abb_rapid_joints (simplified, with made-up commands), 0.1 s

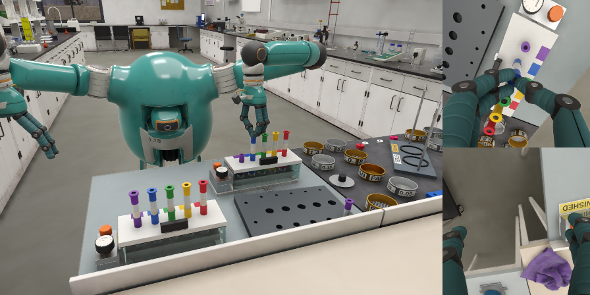R joints 117 76 -66 82 101 -107 -55, 552 -317 237, 1 0 -100, 0 100 0, 126, tips 0 -75 146, 12 74 147, -12 74 147. L joints 117 98 -68 133 -70 93 -87, 373 274 184, 6 3 -100, -86 -50 -7, 0, tips 0 7 142, 12 -10 145, -12 -10 145. Torso joints 389. Camera 1217 45 527, -90 14 -41, 15 99 1
T_ROB_R: MoveAbsJ [116.9,76.3,-65.7,82.4,101.5,-107.2,-54.5], v10, fine, tool0;
T_ROB_R: g_MoveTo 126.1;
T_ROB_R: Set_thumb [0.0,-74.9,145.6];
T_ROB_R: Set_index [11.5,73.6,146.7];
T_ROB_R: Set_middle [-11.5,73.6,146.7];
T_ROB_L: MoveAbsJ [117.1,98.3,-68.2,133.0,-69.5,93.1,-87.0], v10, fine, tool0;
T_ROB_L: g_MoveTo 0.0;
T_ROB_L: Set_thumb [0.0,6.9,142.1];
T_ROB_L: Set_index [11.5,-9.8,144.8];
T_ROB_L: Set_middle [-11.5,-9.9,144.7];
Set_torso [389.2];

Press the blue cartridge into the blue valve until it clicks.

T_ROB_R: MoveAbsJ [117.2,76.1,-65.7,82.1,101.4,-107.4,-54.6], v20, fine, tool0;
T_ROB_L: MoveAbsJ [116.6,98.2,-68.5,133.0,-69.8,93.0,-87.0], v40, fine, tool0;
T_ROB_L: Set_thumb [0.0,-5.0,137.2];
T_ROB_L: Set_index [11.5,1.2,140.2];
T_ROB_L: Set_middle [-11.5,1.2,140.3];
